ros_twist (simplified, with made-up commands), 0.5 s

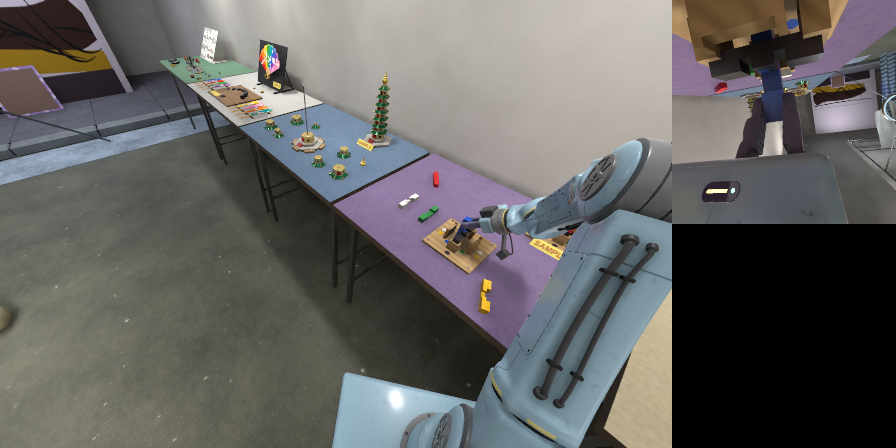R 608 -84 99, 47 57 -68, -77 64 0, 18. Camera 20 201 618, 69 14 -71, 20 -98 0

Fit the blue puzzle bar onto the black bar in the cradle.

twist: {linear: {x: 0.000, y: -0.001, z: 0.000}, angular: {x: 0.00, y: 0.00, z: 0.00}}
gripper: {position: 0.030}
